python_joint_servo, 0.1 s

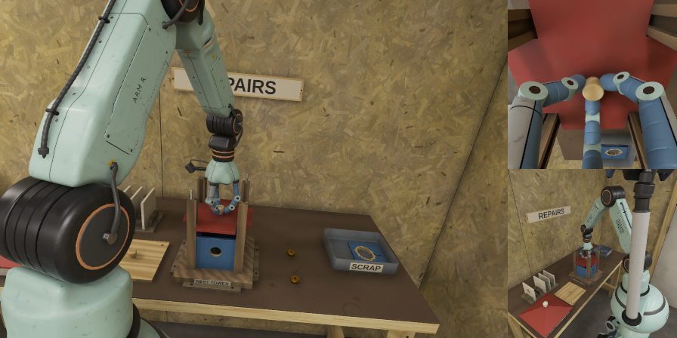R joints 19 23 113 3 38 11, 403 -145 184, -3 0 -100, 85 -52 -2, 18, tips 0 -16 146, 15 9 146, -14 8 146. Torso joints 280. Base. Camera -339 -224 610, 93 -1 -37, 3 -100 9
arm.servo_j([0.327, 0.401, 1.977, 0.048, 0.664, 0.184])
arm.gripper.move(0.018)
arm.move_thumb(0.000, -0.016, 0.146)
arm.move_index(0.015, 0.009, 0.146)
arm.move_middle(-0.014, 0.008, 0.146)
torso.move(0.280)
base.move(0.000, 0.000, 0.000)

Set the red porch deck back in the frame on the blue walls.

arm.servo_j([0.325, 0.446, 1.987, 0.052, 0.606, 0.182])
arm.gripper.move(0.003)
arm.move_thumb(0.000, -0.002, 0.138)
arm.move_index(-0.004, -0.002, 0.134)
arm.move_middle(0.005, -0.003, 0.135)
